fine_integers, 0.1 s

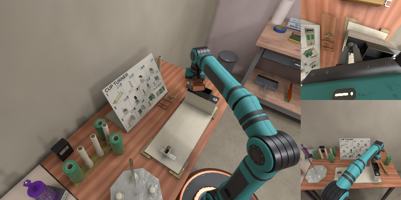R 374 -485 159, 0 0 -100, -98 -20 0, 15. Base. Camera 383 360 948, 19 -63 -76, -95 -31 2
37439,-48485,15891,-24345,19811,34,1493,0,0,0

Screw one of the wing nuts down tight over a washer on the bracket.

37433,-48531,15568,-18958,25013,41,33,2,-4,-1
